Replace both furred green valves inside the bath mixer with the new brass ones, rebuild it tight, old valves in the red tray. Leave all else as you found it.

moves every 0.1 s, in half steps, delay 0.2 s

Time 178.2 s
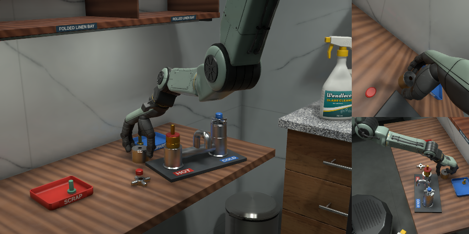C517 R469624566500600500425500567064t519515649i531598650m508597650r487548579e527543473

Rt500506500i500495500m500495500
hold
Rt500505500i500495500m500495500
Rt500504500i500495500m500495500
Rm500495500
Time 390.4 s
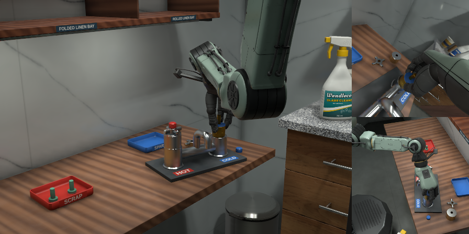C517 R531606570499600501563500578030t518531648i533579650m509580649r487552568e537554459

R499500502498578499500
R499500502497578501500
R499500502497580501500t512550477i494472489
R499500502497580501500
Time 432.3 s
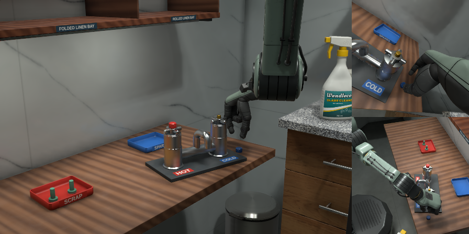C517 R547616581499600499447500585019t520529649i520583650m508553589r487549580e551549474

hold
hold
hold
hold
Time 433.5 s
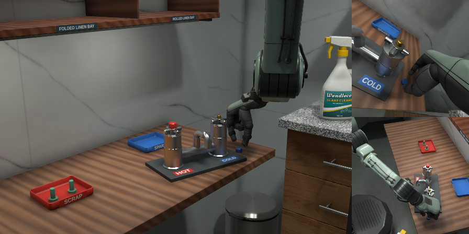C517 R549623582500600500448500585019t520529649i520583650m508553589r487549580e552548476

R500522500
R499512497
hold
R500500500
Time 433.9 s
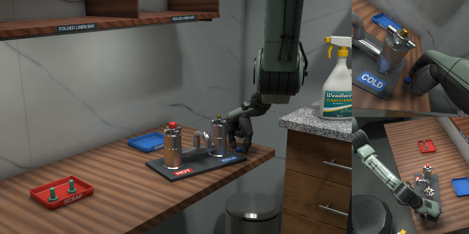C517 R549629582500600500448500585019t520529649i520583650m508553589r487549580e552547478

hold
Rt500502500i500499500
Rt500505500i500496500
Rt500505500
Rt500505500i501495500
Rt500504500i501495500
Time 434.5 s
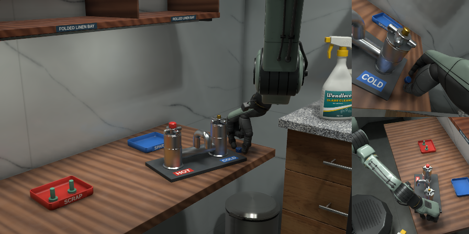C517 R549629582500600500448500585017t520531649i520582650m508553589r487549580e552547478

Rt500504500
Rt500504500i500496500
Rt499500500i499500500
Rt500505498i500494498m500500499r500500499
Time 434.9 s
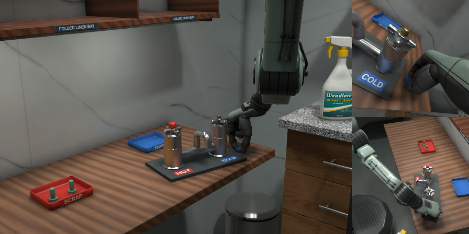C517 R549629582500600500448500585009t520537649i521576650m508553589r487549580e552547478

Rt501511497i502489497m500500496r500500496
Rt502515495i503486495
Rt502514496i502487496m500500496r500500496
Rt502514496i502486496m500500496r500500497
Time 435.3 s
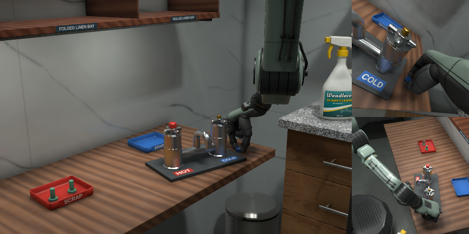C517 R549629582500600500448500585007t519538648i521574650m508553588r487549578e552547478

Rm500500496r500500497
Rm500500496r500500497
Rm500500496r500501497
hold
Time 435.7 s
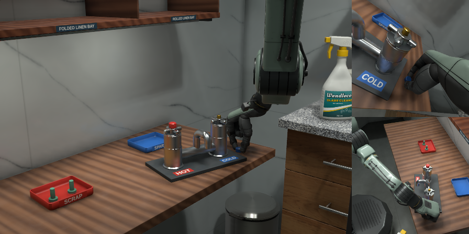C517 R549629582500600500448500585006t519539648i522574650m508553582r487549574e552547478

R500490500m500500497r500501497
R500472500
R500454500m500501497r500501498
R498444499
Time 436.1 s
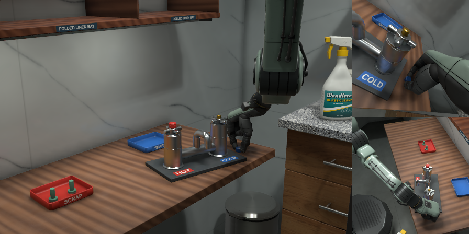C517 R549628582500600500448500585006t519539648i522574650m508553578r487550570e552547478

R492436495r500502499
R483424489
R473416483
R465412477
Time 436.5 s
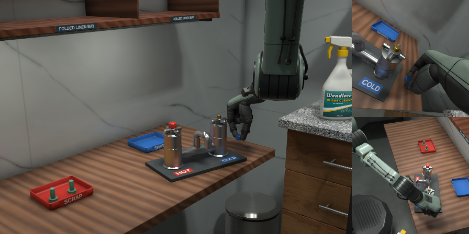C517 R548616581500600500448500585006t519539648i522574650m508554575r487551568e551549474

R455418470
R445436464
R445458464
R455482470
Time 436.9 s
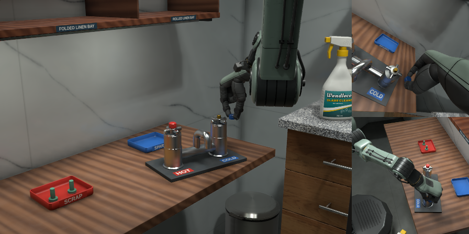C517 R541597576500600501448500586006t519539648i522574650m508554575r487552568e548551469

R470496480499498502500
hold
hold
hold
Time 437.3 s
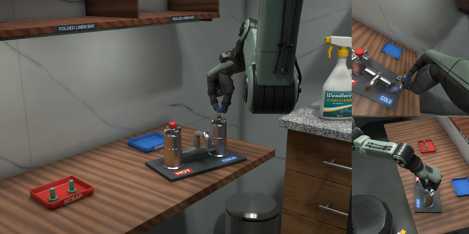C517 R531591570500600501448500585006t519539648i522574650m508554575r487552568e545553463

hold
R498500499
hold
hold
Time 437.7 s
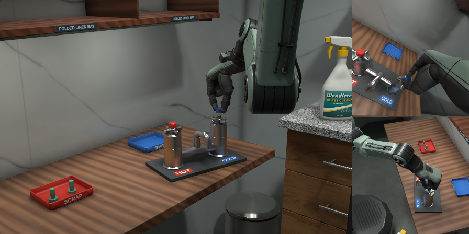C517 R531591570500600500448500585006t519539648i522574650m508554575r487552568e545553463

hold
R499506502
R499510502t503514496
R500512500
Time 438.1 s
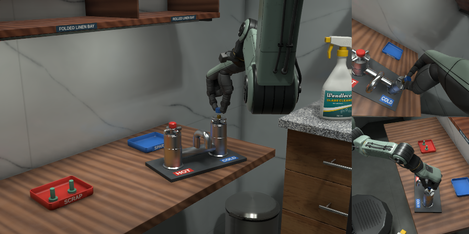C517 R531591570500600500448500585006t519539648i522574650m508554575r487552568e545553463

R500510500
R500510500
R500510500
hold
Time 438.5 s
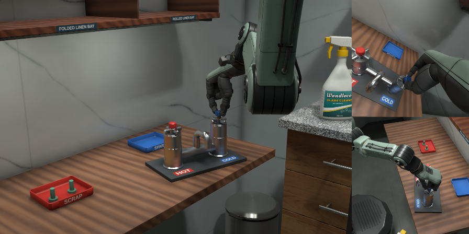C517 R531594570500600500447500585006t520539648i522574650m508554575r487552568e545553463

hold
hold
Rt501507498i500493498
Rt500499500i500499500
R500500500500498500500i500501500
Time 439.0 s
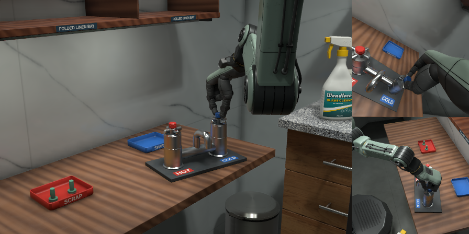C517 R531595570500600500448500585006t520539648i522574650m508554575r487552568e545553463

hold
Rt501500500i500501500
R500498500500498500500t500499500i500501500
R500488500t500497500i500503500
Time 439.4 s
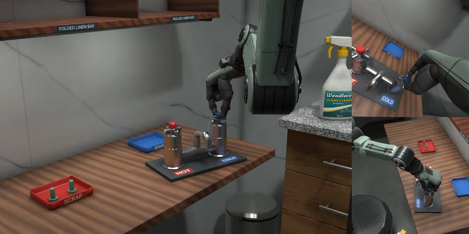C517 R531595570500600500447500585009t520537648i521575650m508554575r487552568e545553463

R501480498t500497500
R508478491m500499503r500499503
R516480482500502500500t500499500m500499507r500497507
R520488477i499501500m500500508r500497508
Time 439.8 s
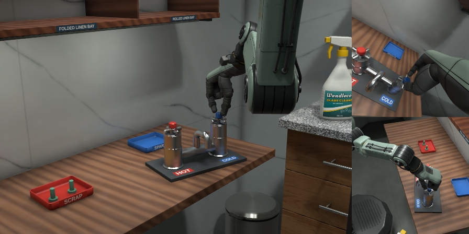C517 R531593570500600500446500584013t520534648i521578650m508554575r487552568e545553463

R519496479498502499500m500500507r500498507
R512498489498502499500m499501505r500499505
Rt500499500m499500503
Rm500500503r500500502
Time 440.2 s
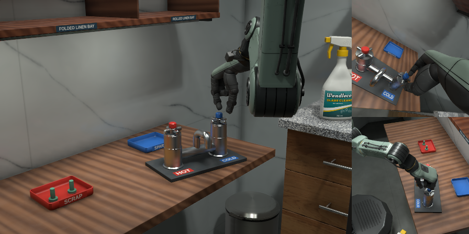C517 R535590566500600500447500585014t520534648i521579650m508553584r487549576e546554460

Rm500500502
R498502499m500500502
R500510500m500500502
R500518500
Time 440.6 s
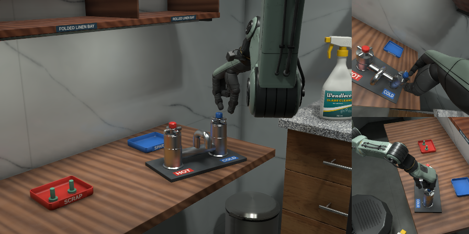C517 R535590565500600500448500585015t520533648i520580650m508553588r487548579e546554460

R500520500
R501522498
R501530496
R501538496i500503501
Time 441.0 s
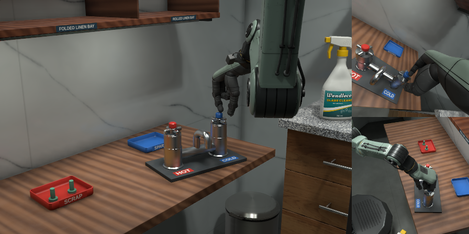C517 R535592566500600500447500585014t520533648i521578650m508553589r487548580e546554459

Ri499504501
R502536494
Ri499505502m500499500
Ri499506502
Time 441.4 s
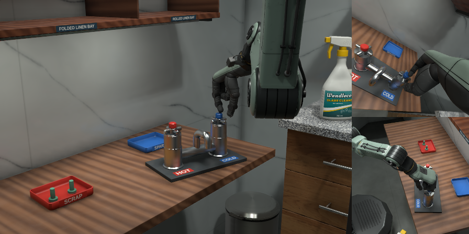C517 R535592566499600503448497585013t520533648i521577649m508553589r487548580e546554459

R502532494t499497500i498510502
R502516494t500493500i498515502
R502498494t500490500i498521502
R502472494t500489500i498524501
R499448487t500489500i499524499
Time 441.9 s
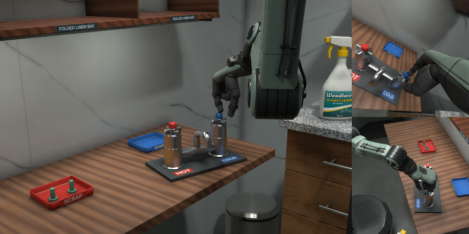C517 R535592566499600502448497585017t519530648i520579649m508552589r487548580e546554458

R501438458t500489500i500508499
R504442431t500492500i501499500
R505446422i501494500
R504454424
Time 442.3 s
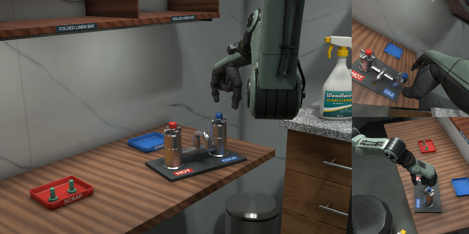C517 R535583561500600500448500585044t519516649i519607650m508552589r487548580e546555457

R502466442
R501478462
R502490482
R502498494
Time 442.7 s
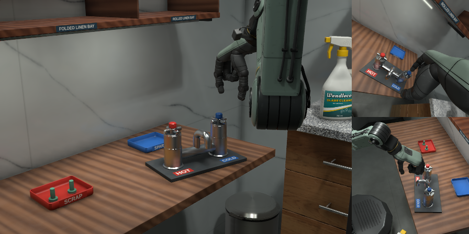C517 R536573545500600501448500585046t519512649i520601650m508552589r487548580e545557447

hold
hold
hold
hold
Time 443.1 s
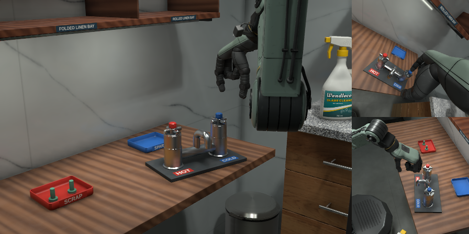C517 R536571543500600500448500585046t519512649i520601650m508552589r487548580e545557446

hold
hold
hold
hold
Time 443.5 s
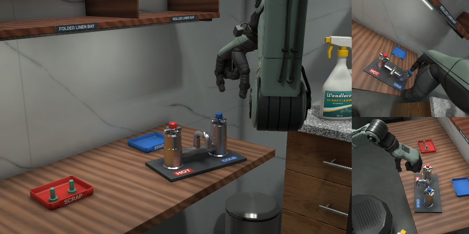C517 R536571543500600500448500585046t519512649i520601650m508552589r487548580e545557446

hold
hold
hold
hold
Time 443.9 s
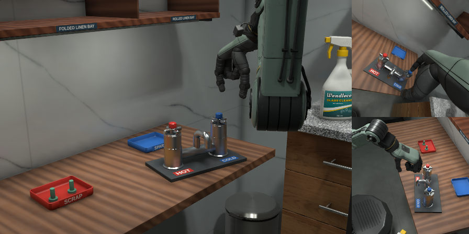C517 R536571543500600500448500585046t519512649i520601650m508552589r487548580e545557446

done
